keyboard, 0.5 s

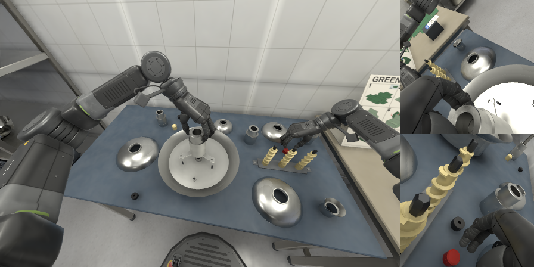R 408 506 376, 0 100 0, -99 0 17, 33, tips 15 23 125, 23 70 125, 7 71 126, -10 41 66, -21 39 59. L -21 330 298, 0 100 1, -92 0 38, 43, tips 16 -17 124, 24 -75 125, 6 -76 125, -10 -42 56, -22 -41 51. Base. Head 10 39. Camera 554, -2 74 67, 100 3 0

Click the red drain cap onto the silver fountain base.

L> f13 s6 e2 x15
